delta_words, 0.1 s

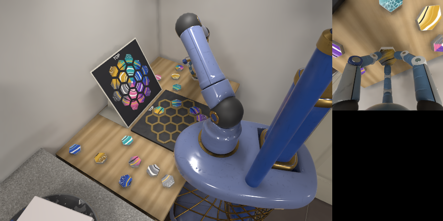R 171 824 1040, -1 100 0, 6 0 100, 34, tips 0 -24 147, 22 13 147, -22 13 147. Base. Camera 892, -1 74 67, 100 1 0

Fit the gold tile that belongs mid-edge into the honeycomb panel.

R left 29 up 13 near 47 tipnear 1 cw 3 close 15t500511496i486492494m515491494 B500500500
